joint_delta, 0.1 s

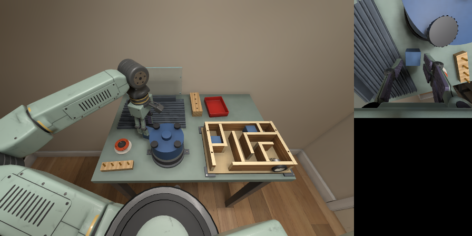R joints -65 99 81 123 77 93 65, 619 19 75, 0 0 -100, -83 56 1, 51. Torso joints 616. Base. Head -14 49. Camera 232 -19 542, 64 -16 -75, -24 -97 0

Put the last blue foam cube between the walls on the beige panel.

R500493511504512494499500 B500500500 E500500
